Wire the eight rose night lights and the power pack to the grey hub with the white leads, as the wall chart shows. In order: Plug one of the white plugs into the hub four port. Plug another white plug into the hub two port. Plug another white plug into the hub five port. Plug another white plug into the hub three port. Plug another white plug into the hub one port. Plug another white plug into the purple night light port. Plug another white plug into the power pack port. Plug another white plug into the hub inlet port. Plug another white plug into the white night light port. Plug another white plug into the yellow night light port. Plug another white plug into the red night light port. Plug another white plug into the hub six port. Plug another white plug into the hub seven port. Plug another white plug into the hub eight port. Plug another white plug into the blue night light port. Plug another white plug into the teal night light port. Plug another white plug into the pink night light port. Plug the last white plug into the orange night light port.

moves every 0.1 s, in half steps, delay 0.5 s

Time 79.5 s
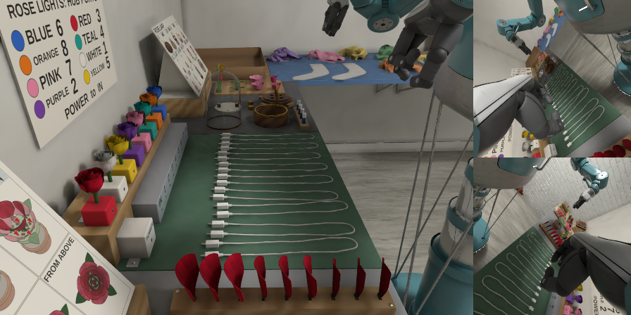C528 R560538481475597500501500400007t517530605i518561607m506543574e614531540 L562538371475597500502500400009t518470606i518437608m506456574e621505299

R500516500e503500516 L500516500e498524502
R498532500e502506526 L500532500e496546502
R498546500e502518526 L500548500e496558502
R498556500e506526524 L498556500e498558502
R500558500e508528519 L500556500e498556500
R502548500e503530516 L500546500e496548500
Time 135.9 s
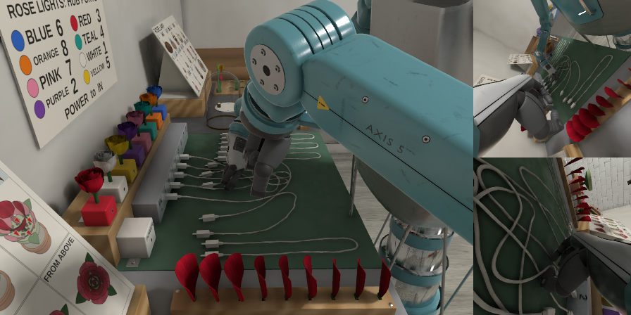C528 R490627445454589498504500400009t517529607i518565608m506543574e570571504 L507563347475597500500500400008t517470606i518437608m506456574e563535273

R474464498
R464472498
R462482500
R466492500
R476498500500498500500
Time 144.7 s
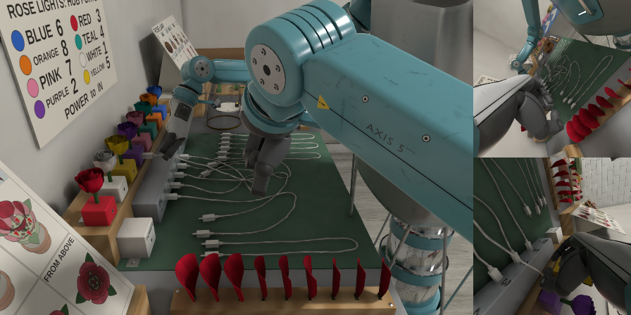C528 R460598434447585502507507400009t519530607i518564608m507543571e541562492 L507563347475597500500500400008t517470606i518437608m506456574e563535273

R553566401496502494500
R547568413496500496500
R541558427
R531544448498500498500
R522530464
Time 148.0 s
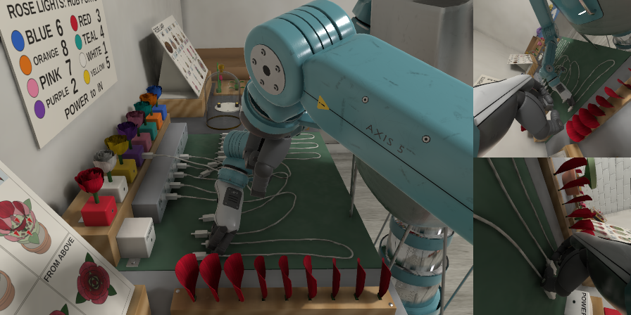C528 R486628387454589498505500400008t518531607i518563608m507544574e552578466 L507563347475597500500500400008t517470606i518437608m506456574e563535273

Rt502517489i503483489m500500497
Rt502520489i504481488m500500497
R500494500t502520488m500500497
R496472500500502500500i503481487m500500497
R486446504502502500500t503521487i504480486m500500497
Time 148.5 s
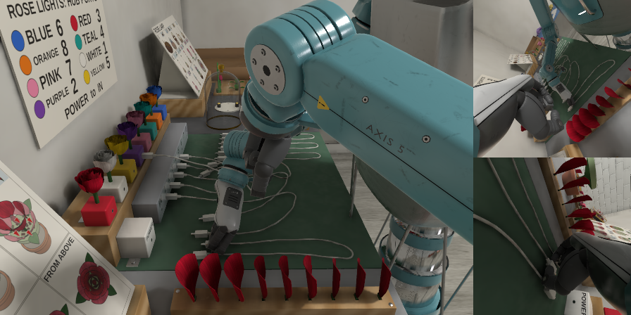C528 R486628387454589498505500400002t518534606i518558607m507544574e552578466 L507563347475597500500500400008t517470606i518437608m506456574e563535273

R456444513508506500500m500500497
R426460519512508498500
R416488519510508498500m500500497
R424510517
R446524511i504480486m500500497
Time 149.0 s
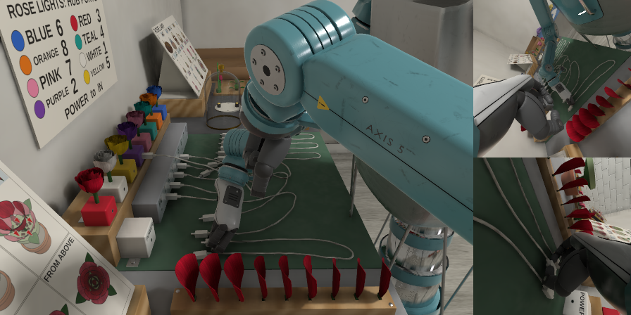C528 R486624387454589498504500400001t518534606i519558608m507544569e550577466 L507563347475597500500500400008t517470606i518437608m506456574e563535273

R466524504
R484516500
Rm500501499
hold
hold
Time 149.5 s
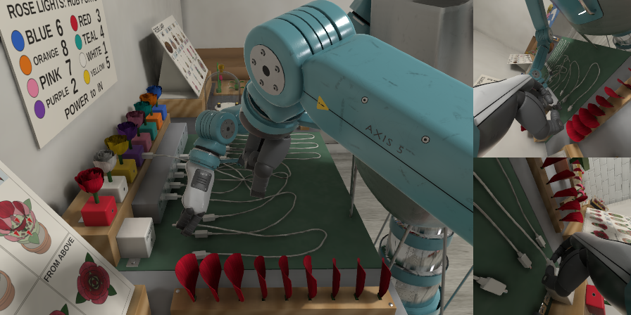C528 R468619392455589506500507400001t518534607i519558608m507544565e539569461 L507563347475597500500500400008t517470606i518437608m506456574e563535273

R502502500
hold
hold
hold
R496506482500498502500
R494512466
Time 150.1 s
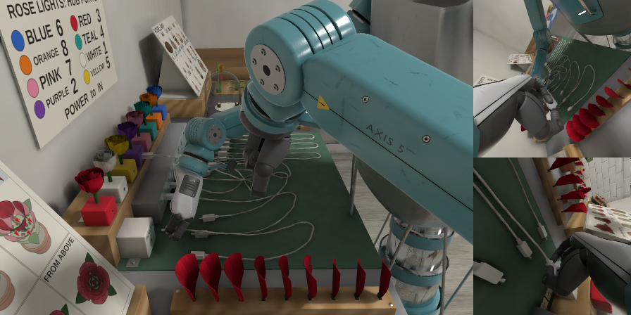C528 R465622392454589506500507400002t518534607i519558608m507545563e538568459 L507563347475597500500500400008t517470606i518437608m506456574e563535273

R490508468502498502500
R488504482
R484500492e484484490
R482500498e482482496
R480498502e482480496
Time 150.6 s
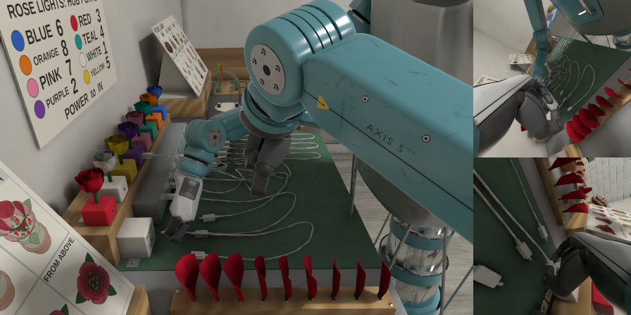C528 R465623389454588506500507400002t518534607i519558608m507545563e537567456 L507563347475597500500500400008t517470606i518437608m506456574e563535273

R480498502e484480492
R478498502e484478490
R474498504e482478488
R472498504e484478488
R472498506e484480488
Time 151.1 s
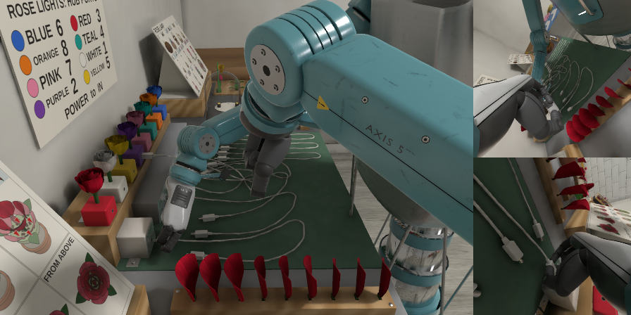C528 R461624386453588506501507400002t518534607i519558608m507545563e533563452 L507563347475597500500500400008t517470606i518437608m506456574e563535273

R480498506e490486492
Re494490494
R482498504
hold
hold
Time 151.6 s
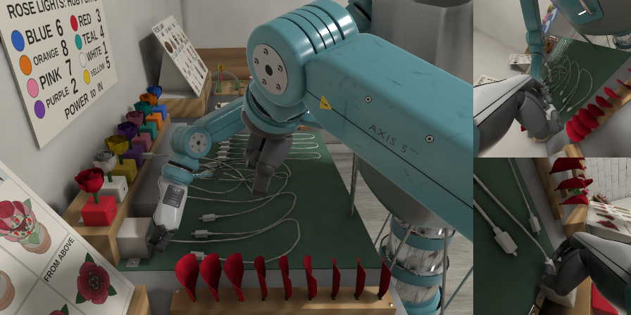C528 R457623386454589506501507400002t521534606i519557608m507545563e530559450 L507563347475597500500500400008t517470606i518437608m506456574e563535273

R494500504
R504500504e500506520
R506500502e500504518
Re500500508
hold
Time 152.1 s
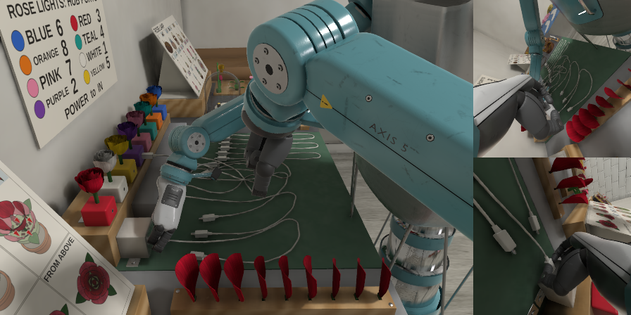C528 R457623386454588506501508400002t522534606i519557608m507545563e529558449 L507563347475597500500500400008t517470606i518437608m506456574e563535273

hold
hold
R502502500t500511494i502489494
R500502500t501500500i500499500
Rt500499500i500501500
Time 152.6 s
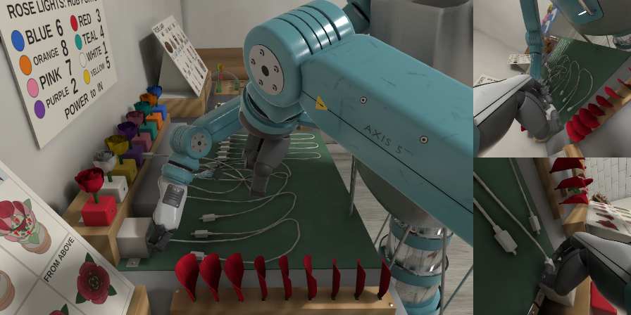C528 R457623387453588506501507400002t521535607i518558609m507545563e529559452 L507563347475597500500500400008t517470606i518437608m506456574e563535273

Rt500498500i500502500
Rt500498500i500502499
R504498500t500497500i500503500e496498510
R524488500t500496501i500504500e500504536
R548478497498502500500t499498500m500499503e511516552
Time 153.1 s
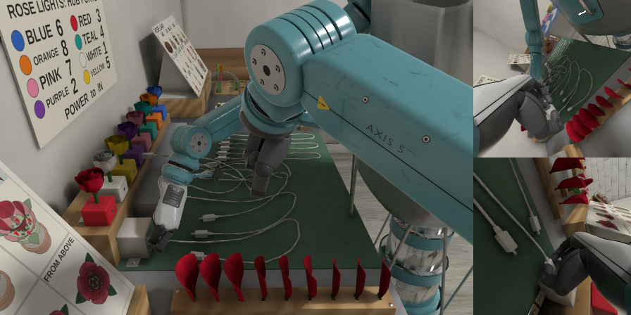C528 R457623387453588506501507400003t521534607i518559609m507545563e529559452 L507563347475597500500500400008t517470606i518437608m506456574e563535273

R566476489494510500500t498500499m500499506e525530550
R572478479492518500500t497501499i499501499e536540534
R564484473492522498500m500500506e538540514
R550490473492520498500m500500506
R538494476494514500500
R528496480i500499500
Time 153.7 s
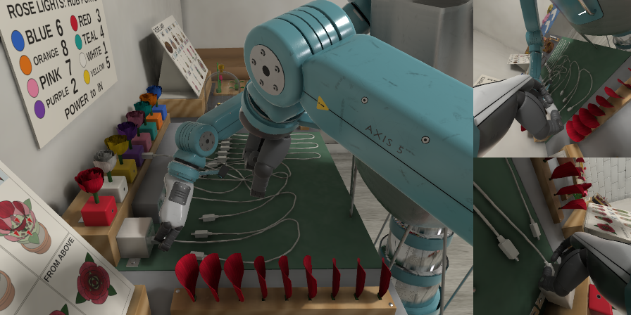C528 R464620386453588506499507400009t521530607i518563609m507544564e531562460 L507563347475597500500500400008t517470606i518437608m506456574e563534273

R516500488498502500500
hold
hold
hold
hold
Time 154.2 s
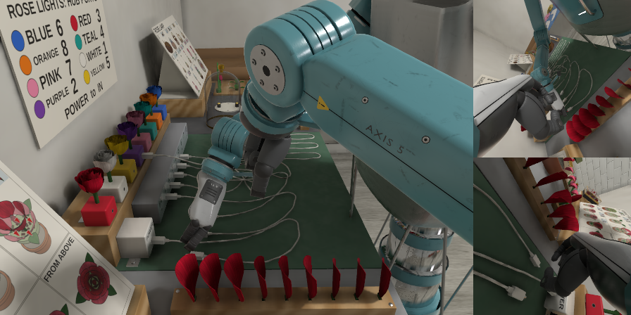C528 R478617380454589508484500401008t518531606i518564608m507544573e539570461 L507563347475597500500500400008t517470606i518437608m506456574e563535273

R500526500
R498550500502500500500
R500558500
R500548500
R500528500
R500510500
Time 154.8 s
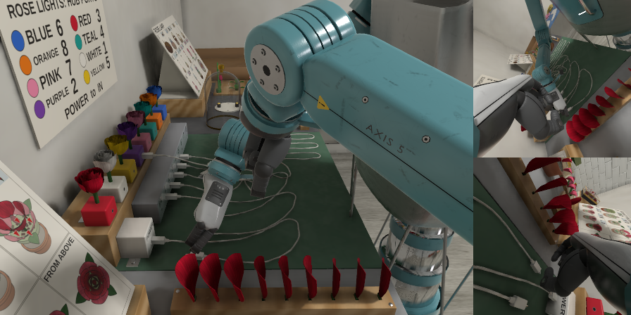C528 R479618379455589507483499401008t518531606i518563608m507544574e540570460 L507563347475597500500500400008t517470606i518437608m506456574e563535273

hold
Ri500501501
Rt500499501
R502502502
R502498502i500502501
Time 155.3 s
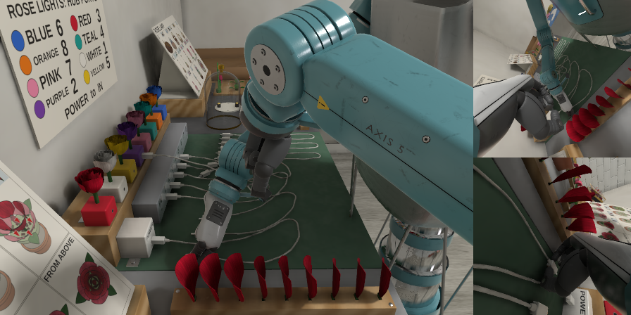C528 R479628379454589508483500401008t518531606i518563607m507544574e542571458 L507563347475597500500500400008t517470606i518437608m506456574e563535273

hold
R500498500
Ri499501501
hold
Ri500499500
hold
R500498500t500501499i500499499
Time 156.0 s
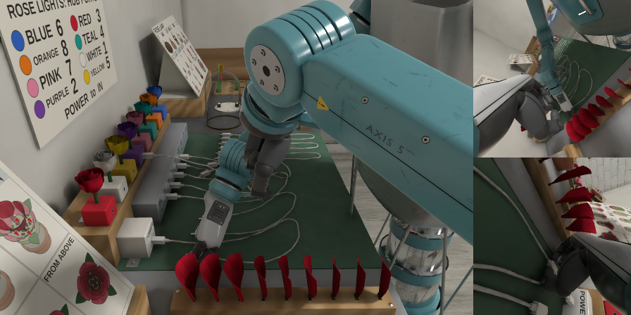C528 R479628379455589508483500401009t518530607i517565608m507544574e542571458 L507563347475597500500500400008t517470606i518437608m506456574e563535273

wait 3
Rt500504500i501495500
hold
Ri501495500
Rt500502500i500495500
Rt500501498i500496498
Rt501510495i502489494m500500498
Rt502519489i504483488m500500497
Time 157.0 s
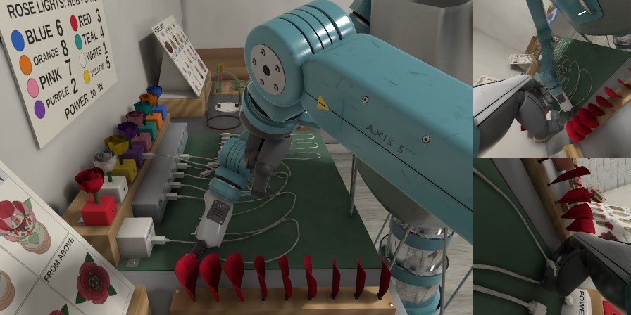C528 R479628379455589508483500401005t518532606i518561608m507544574e542571458 L507563347475597500500500400008t517470606i518437608m506456574e563535273

Rt502520488i504481487m500500497
R498482506t502520488m500500497
R496450516i504480487m500500497
R491438544502494500500t503520488m500500497
R481452586506488500500i504480486m500500497
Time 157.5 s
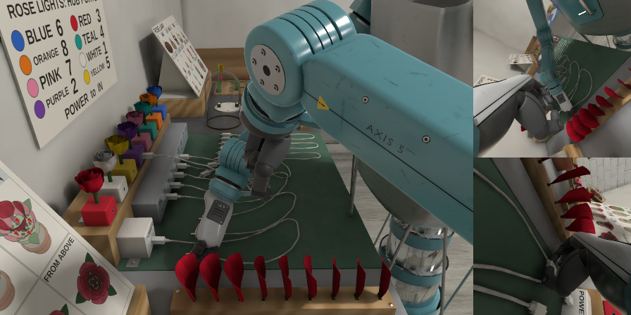C528 R479628379455589508483500401002t518534606i518558608m507544573e542571458 L507563347475597500500500400008t517470606i518437608m506456574e563535273

R474474618508484500500
R472488630508482498500m500500497
R470500622506484498500
R463512606504488498500t502521487m500500497
R463524576
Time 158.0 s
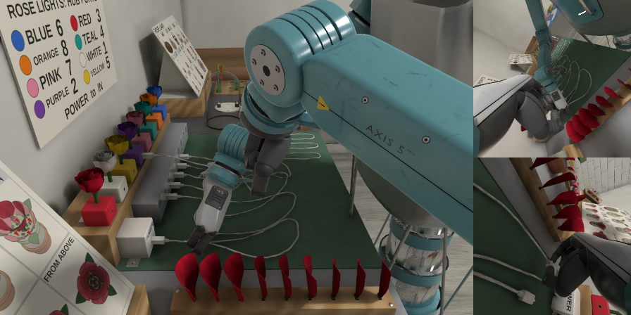C528 R478618385454589508486501401001t517534606i519558609m507544568e539569469 L507563347475597500500500400008t517470606i518437608m506456574e563535273

R466530538
R478524512
R490512502
hold
hold
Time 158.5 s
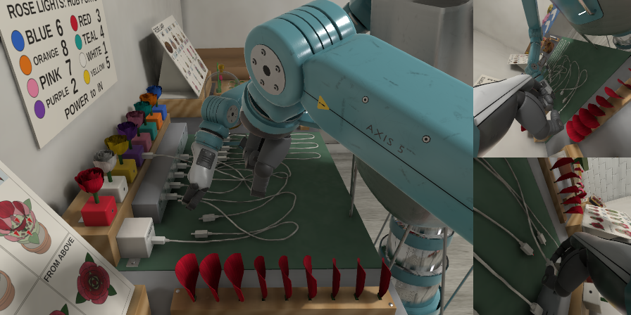C528 R469618416454588506499507400002t518534607i518558609m507544564e537561488 L507563347475597500500500400008t517470606i518437608m506456574e563535273

hold
hold
R496506482500496500500
R494512466500494500500
R490510468
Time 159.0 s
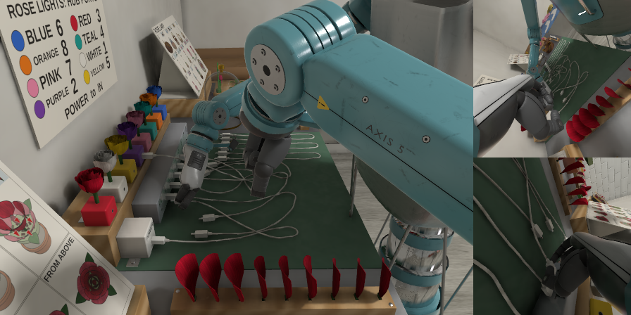C528 R466622419454589506499507400001t518534607i518558609m507544563e536561487 L507563347475597500500500400008t517470606i518437608m506456574e563535273

R488506482502498500500
R486502492
R484500498
R480498500
R478498500
R478498502
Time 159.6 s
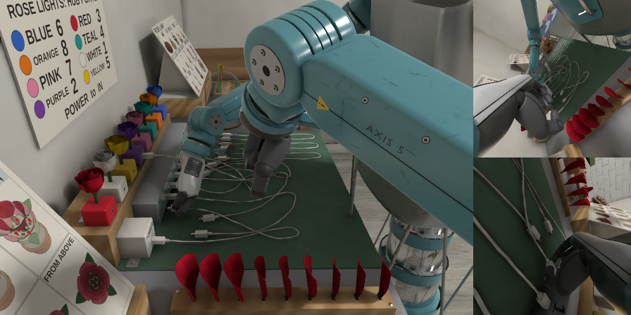C528 R464623413454589506502507400001t518534607i518558609m507544563e534561481 L507563347475597500500500400008t517470606i518437608m506456574e563535273

R474498504
R470496504
R470496506
hold
hold
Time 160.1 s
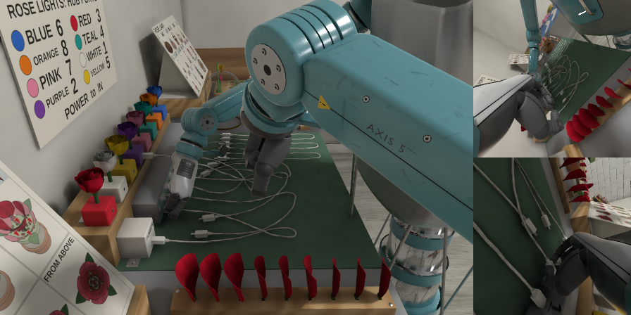C528 R460624412455589505503507400001t519534606i519557608m507544563e531559477 L507563347475597500500500400008t517470606i518437608m506456574e563535273

R482498504
hold
hold
R494498504
R502500502
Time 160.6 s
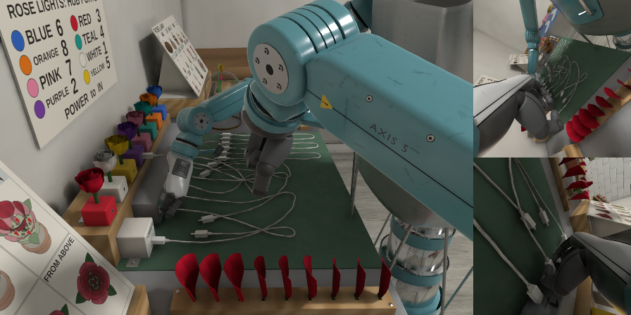C528 R458623413455589505503508400002t521534606i519557608m507544563e530559475 L507563347475597500500500400008t517470606i518437608m506456574e563535273

R504500502
hold
hold
hold
Rt500516491i503484490m500501500
R500500500t500506497i501494497
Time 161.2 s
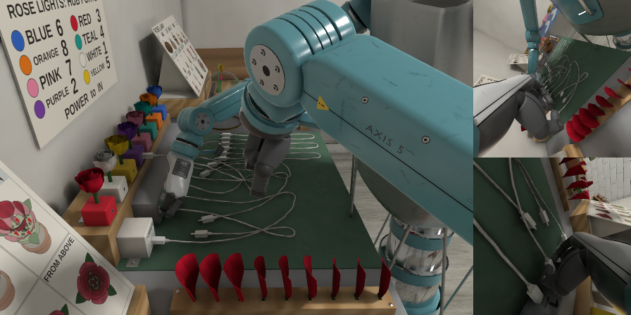C528 R458623413454588506502507400001t520534607i518558609m507544563e531559476 L507563347475597500500500400008t517470606i518437608m506456574e563535273

Rt500499500i499500500m500499500
Rt500498500i499501500m500499500
Rt501497500i500502500
R502498500i500503500
R526488498t500496500i500506499m500500502
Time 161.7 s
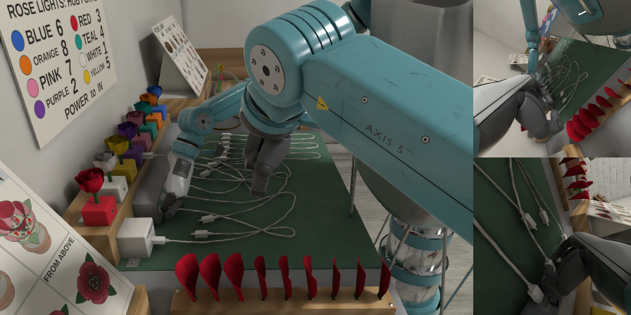C528 R458623413454589506502507400002t519534607i519558609m507545563e531559476 L507563347475597500500500400008t517470606i518437608m506456574e563535273

R552478491498500500500t498498500i499504499m500500506
R572474471494498500500m500499507
R577476449492498500500m500500506
R567484437492498500500t499501500m499500505
R549492437492500498500m499501504
R533498450494500498500
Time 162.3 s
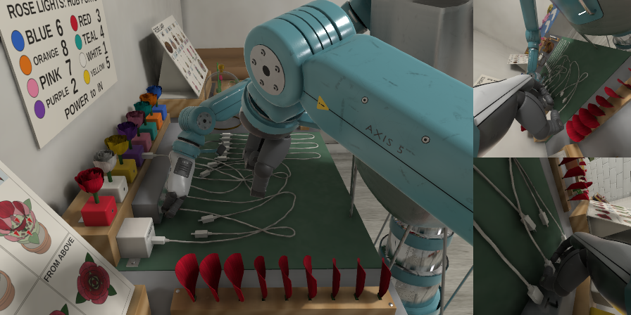C528 R462622412454589506502507400008t520530607i518563608m507544564e533560481 L507563347475597500500500400008t517470606i518437608m506456574e563535273

R522498466
R512498480498498500500
R504500494
hold
hold
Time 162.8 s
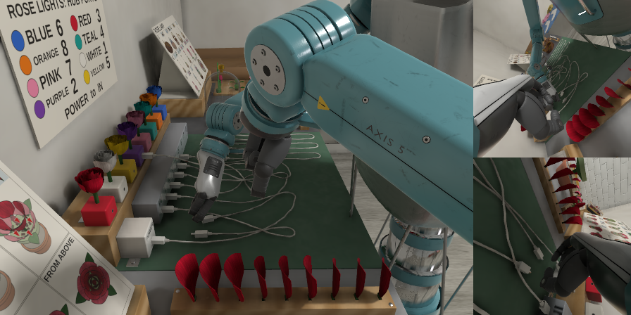C528 R478617399454589499503501400009t518530607i517564608m506543573e538565480 L507563347475597500500500400008t517470606i518437608m506456574e563535273

R500500500
hold
hold
R500524500506502502500
R500546498512504502500
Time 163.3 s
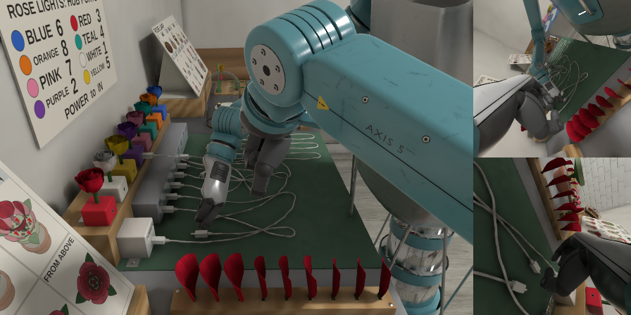C528 R480617395454589498504500400009t518530606i517564608m506544574e538566479 L507563347475597500500500400008t517470606i518437608m506456574e563535273

R500552498
R498542500
R500526500
hold
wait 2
Rt500504500i501494500
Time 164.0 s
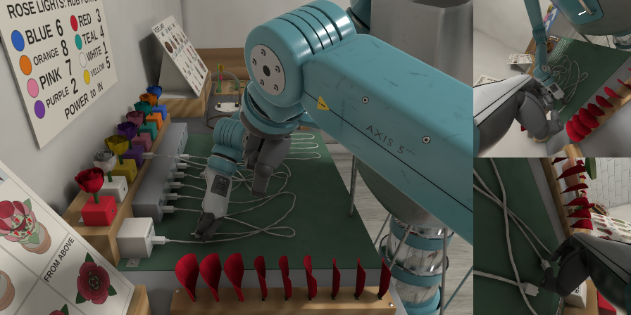C528 R480626396454588504502505400009t518530606i517564608m506544574e540568475 L507563347475597500500500400008t517470606i518437608m506456574e563535273

hold
Rt500504500i501494500
Ri501494500
Rt500501498i500495497
Rt501510494i502488492m500500498
Rt502519489i504481487m500500497
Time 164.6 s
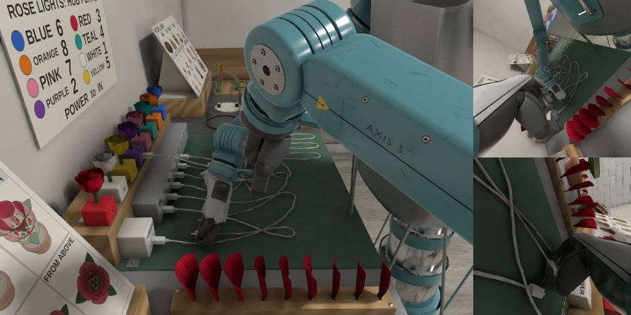C528 R480628395453588503502505400004t518533607i518560609m506544574e540568475 L507563347475597500500500400008t517470606i518437608m506456574e563535273

Rt503521488i505480486m500500497
R498482502m500500497
R494452504t503521487m500500497
R476426512502500500500m500500497
R452414527502502500500m500500497e460454523
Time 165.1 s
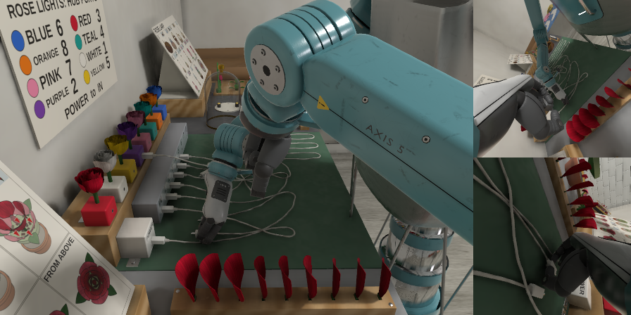C528 R480628395453588503502505400002t518534606i518557608m506544572e540568475 L507563347475597500500500400008t517470606i518437608m506456574e563535273

R431414541502504498500e454444521
R419420549502504498500m500500497
R415436545
R414456537502502500500i505479485m500500497
R428480523
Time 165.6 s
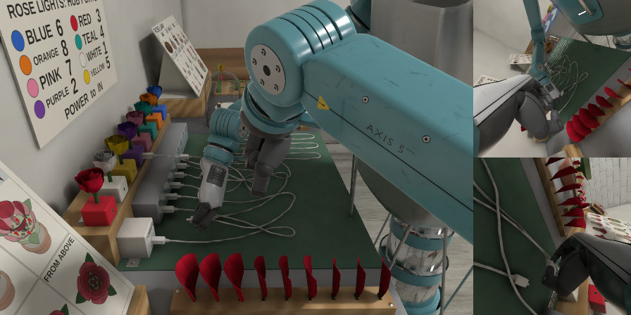C528 R475614398453588504501506400002t518534606i518557609m506544567e535563479 L507563347475597500500500400008t517470606i518437608m506456574e563535273

R446498513
R468508504
R486506500
hold
hold
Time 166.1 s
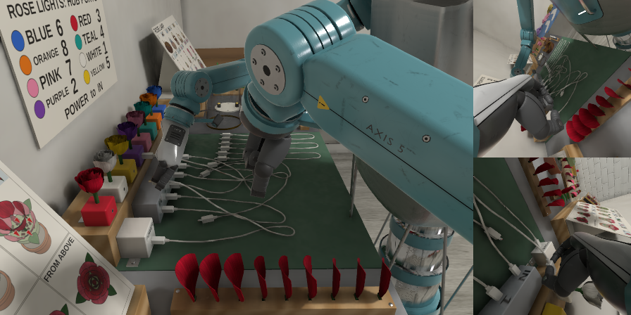C528 R454600409454589507499507400002t518534607i518557609m506544563e525551478 L507563347475597500500500400008t517470606i518437608m506456574e563534273

hold
hold
R496506484500492500500
R494510468500484500500
R490508470500486500500
R488504482
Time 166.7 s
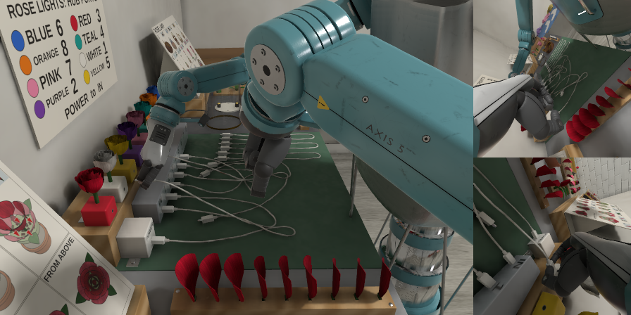C528 R450601409454589507499507400002t518534607i518557609m506544563e524550475 L507563347475597500500500400008t517470606i518437608m506456574e563534273

R486502494
R482500498
R480500500
R478498502
R478498502
